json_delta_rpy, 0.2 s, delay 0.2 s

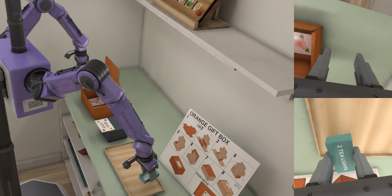R 361 -618 868, 26 0 -97, -3 100 0, 41. L 457 224 947, 0 0 -100, 13 99 0, 48. Base. Camera -310 -1351 1874, 54 65 -53, 80 -59 9

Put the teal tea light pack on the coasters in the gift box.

{"right": {"position": {"x": 7.0, "y": 43.1, "z": 8.3}, "rotation": {"roll": 0.1, "pitch": 0.3, "yaw": 7.2}, "grip": 0.41}}
